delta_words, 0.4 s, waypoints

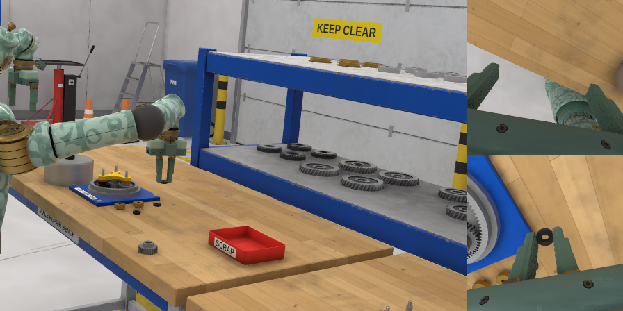R -166 477 1962, -1 100 0, 92 1 40, 20. L -682 339 2258, -1 100 0, 77 1 -64, 110. Base. Camera 537, 2 19 98, 100 -9 0

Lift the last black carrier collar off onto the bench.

R right 22 down 43 near 3 tipaway 0 close 20 L right 0 B500500500
